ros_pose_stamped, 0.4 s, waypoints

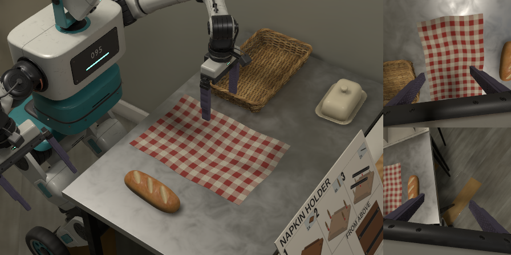R 374 -436 206, 38 18 -91, -28 -91 -29, 128. L 520 96 160, 0 0 -100, 0 -100 0, 128. Base. Camera 1244 -1046 1355, -42 59 -69, 82 57 -1
right_pose: {position: {x: 0.3742, y: -0.4356, z: 0.2064}, orientation: {x: -0.963, y: 0.168, z: -0.174, w: 0.123}}
right_gripper: {position: 0.1280}
left_pose: {position: {x: 0.5197, y: 0.0963, z: 0.1601}, orientation: {x: 1.000, y: 0.000, z: 0.000, w: 0.000}}
left_gripper: {position: 0.1280}
base: {forward: 0.0000, left: 0.0000, turn_left: 0.000}

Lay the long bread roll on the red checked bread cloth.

right_pose: {position: {x: 0.4216, y: -0.3584, z: 0.1919}, orientation: {x: -0.968, y: 0.114, z: -0.134, w: 0.178}}
left_pose: {position: {x: 0.5197, y: 0.0966, z: 0.1597}, orientation: {x: 1.000, y: 0.000, z: 0.000, w: 0.000}}
base: {forward: -0.0001, left: 0.0000, turn_left: 0.000}
